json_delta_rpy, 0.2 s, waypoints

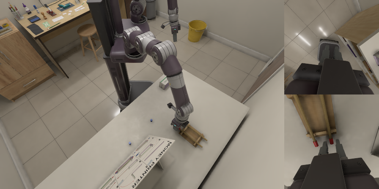R 334 -607 26, 0 0 -100, -66 -75 0, 28. L 356 121 101, 18 -14 -97, 0 -99 14, 18. Base. Camera 190 -932 863, -8 55 -83, 100 6 -6

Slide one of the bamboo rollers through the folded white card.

{"right": {"position": {"x": -0.1, "y": 0.1, "z": -0.5}, "grip": 0.00}, "left": {"position": {"x": 0.1, "y": -0.1, "z": -0.1}, "rotation": {"roll": 0.1, "pitch": 0.0, "yaw": 0.0}}}
